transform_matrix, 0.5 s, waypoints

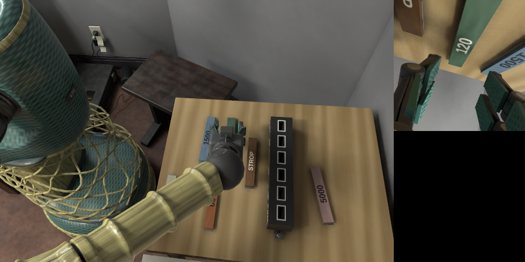R 692 -57 65, -8 78 -62, -100 -10 1, 54. Camera 768 -529 850, -18 50 -85, 98 20 -9
matrix: 0.055 -0.995 -0.081 0.692 -0.617 -0.098 0.781 -0.057 -0.785 0.007 -0.619 0.065; gripper: 0.054

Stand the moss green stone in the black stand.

matrix: 0.060 -0.995 -0.078 0.697 -0.613 -0.098 0.784 -0.049 -0.787 0.001 -0.616 0.032; gripper: 0.053
